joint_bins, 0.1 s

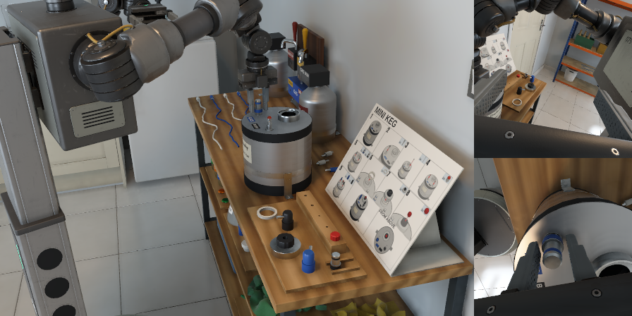R joints 104 -13 -126 61 -60 30 -89, 588 24 228, 0 0 -100, 98 -22 -1, 34. L joints 30 53 10 128 -65 45 -96, 376 230 487, -4 -99 -11, -100 3 7, 110. Torso joints 794. Camera -233 -1286 833, 44 78 -45, 86 -51 -5

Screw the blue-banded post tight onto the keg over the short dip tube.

126 129 133 126 122 125 111 0 128 128 128 128 128 128 128 255 128
